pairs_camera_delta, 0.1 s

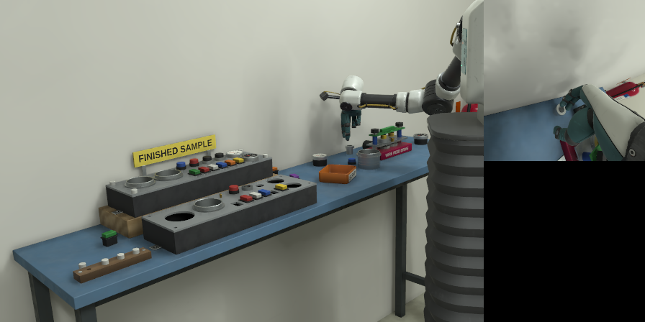R 404 -98 2147, 6 97 24, 12 -24 96, 41, tips 15 19 124, 24 74 125, 7 75 125, -10 41 66, -22 39 60. Base. Camera 535, -6 -97 -24

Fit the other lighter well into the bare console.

position x=+16 y=+4 z=+29 rotation rx=+0.1 ry=+2.4 rz=+0.6 grip=+1 thumb thumb_x=+0 thumb_y=+0 thumb_z=+0 index index_x=+0 index_y=+0 index_z=+0 middle middle_x=+0 middle_y=+0 middle_z=+0 ring ring_x=+0 ring_y=+0 ring_z=+0 little little_x=+0 little_y=+0 little_z=+0 | base forward=+0 left=+0 turn_left=+0.0
